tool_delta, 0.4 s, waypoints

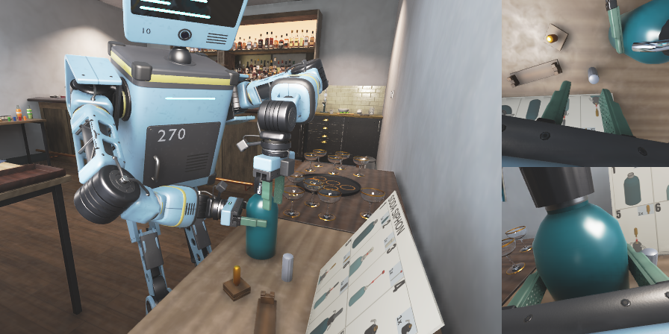R 48 355 757, 99 7 -13, -13 1 -99, 93. L 60 256 626, -1 100 2, 60 -1 80, 40. Base. Camera 480, 1 26 97, 100 -2 0

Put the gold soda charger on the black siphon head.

R500501499500500500491 L537413619501499443500
